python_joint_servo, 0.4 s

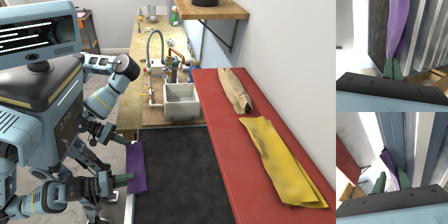R joints -10 18 -1 137 -147 30 -105, 405 -211 14, 91 38 -15, -14 -6 -99, 34. L joints 118 -15 -121 126 44 -104 56, 346 -45 37, 86 -3 -50, -50 2 -86, 2. Torso joints 485. Base. Camera 590 -599 746, -6 74 -67, 100 9 0
right.servo_j([-0.171, 0.320, -0.011, 2.396, -2.566, 0.520, -1.835])
right.gripper.move(0.034)
left.servo_j([2.063, -0.263, -2.108, 2.199, 0.767, -1.821, 0.980])
left.gripper.move(0.002)
torso.move(0.485)
base.move(0.000, 0.000, 0.000)

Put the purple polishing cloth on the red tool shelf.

right.servo_j([-0.162, 0.314, -0.001, 2.422, -2.573, 0.556, -1.820])
left.gripper.move(0.000)
